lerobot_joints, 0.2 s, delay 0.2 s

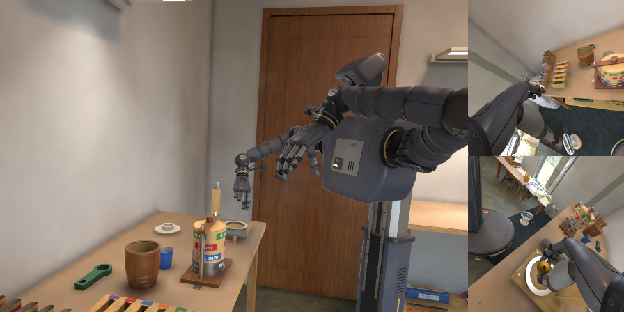R joints 91 116 -117 109 121 -60 -90, 236 -470 115, 0 0 -100, 40 92 0, 22, tips 15 27 124, 24 64 125, 6 64 126, -10 42 57, -22 41 52. L joints 115 50 -88 136 80 -91 85, 401 143 382, 0 0 -100, -100 0 0, 96, tips 15 12 123, 21 -106 124, 4 -106 125, -13 -107 122, -28 -104 102. Torso joints 747. Base. Camera 914 846 528, -42 -90 -12, -91 42 4
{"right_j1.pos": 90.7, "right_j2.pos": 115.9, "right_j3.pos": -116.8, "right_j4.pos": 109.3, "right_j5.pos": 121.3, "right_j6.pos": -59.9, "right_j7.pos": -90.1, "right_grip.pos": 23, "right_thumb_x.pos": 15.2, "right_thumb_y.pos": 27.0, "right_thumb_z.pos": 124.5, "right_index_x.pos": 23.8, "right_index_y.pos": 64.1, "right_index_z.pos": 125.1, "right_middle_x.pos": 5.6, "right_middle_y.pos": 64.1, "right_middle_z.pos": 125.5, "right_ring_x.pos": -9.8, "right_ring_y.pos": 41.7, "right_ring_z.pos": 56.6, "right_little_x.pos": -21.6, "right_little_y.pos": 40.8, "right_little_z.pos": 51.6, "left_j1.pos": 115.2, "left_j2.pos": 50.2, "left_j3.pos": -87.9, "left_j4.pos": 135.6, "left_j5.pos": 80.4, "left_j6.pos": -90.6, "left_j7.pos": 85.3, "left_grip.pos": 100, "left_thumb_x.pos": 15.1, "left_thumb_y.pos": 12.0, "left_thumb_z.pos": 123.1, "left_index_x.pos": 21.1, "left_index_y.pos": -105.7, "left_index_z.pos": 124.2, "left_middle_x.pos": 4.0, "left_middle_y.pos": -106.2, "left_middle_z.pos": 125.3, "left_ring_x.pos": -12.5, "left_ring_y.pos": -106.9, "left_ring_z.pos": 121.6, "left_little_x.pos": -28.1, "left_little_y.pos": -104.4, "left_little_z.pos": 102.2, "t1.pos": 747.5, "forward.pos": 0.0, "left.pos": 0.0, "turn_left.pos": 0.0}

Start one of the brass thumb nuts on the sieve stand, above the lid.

{"right_j1.pos": 90.4, "right_j2.pos": 101.7, "right_j3.pos": -111.3, "right_j4.pos": 113.8, "right_j5.pos": 120.2, "right_j6.pos": -61.2, "right_j7.pos": -81.8, "right_grip.pos": 7, "right_thumb_x.pos": 16.1, "right_thumb_y.pos": 41.5, "right_thumb_z.pos": 121.0, "right_index_x.pos": 22.6, "right_index_y.pos": 57.4, "right_index_z.pos": 123.2, "right_middle_x.pos": 6.2, "right_middle_y.pos": 55.8, "right_middle_z.pos": 122.5, "right_ring_x.pos": -9.9, "right_ring_y.pos": 42.0, "right_ring_z.pos": 56.4, "right_little_x.pos": -21.4, "right_little_y.pos": 41.2, "right_little_z.pos": 51.0, "left_j1.pos": 115.2, "left_j2.pos": 50.2, "left_j3.pos": -87.9, "left_j4.pos": 135.5, "left_j5.pos": 80.4, "left_j6.pos": -90.6, "left_j7.pos": 85.2, "left_grip.pos": 100, "left_thumb_x.pos": 15.1, "left_thumb_y.pos": 12.0, "left_thumb_z.pos": 123.1, "left_index_x.pos": 21.1, "left_index_y.pos": -105.7, "left_index_z.pos": 124.2, "left_middle_x.pos": 4.0, "left_middle_y.pos": -106.2, "left_middle_z.pos": 125.3, "left_ring_x.pos": -12.5, "left_ring_y.pos": -106.9, "left_ring_z.pos": 121.6, "left_little_x.pos": -28.1, "left_little_y.pos": -104.4, "left_little_z.pos": 102.2, "t1.pos": 747.5, "forward.pos": 0.1, "left.pos": 0.0, "turn_left.pos": 0.0}
